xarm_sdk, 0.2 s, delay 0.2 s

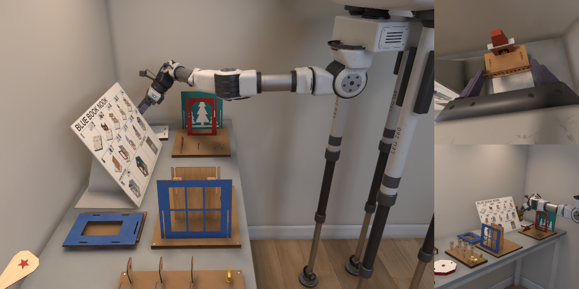R 856 -480 100, 66 -12 -74, -18 -98 0, 95. Base. Camera 904 857 588, -25 -86 -45, -96 28 0
arm.set_servo_cartesian([856.1, -479.7, 100.3, -179.8, -41.9, -10.3])
arm.set_gripper_position(737)
base.move(0.0, 0.0, 0.0)

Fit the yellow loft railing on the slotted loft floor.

arm.set_servo_cartesian([855.9, -479.7, 98.0, -179.8, -41.9, -10.3])
arm.set_gripper_position(660)
base.move(0.0, 0.2, 0.0)
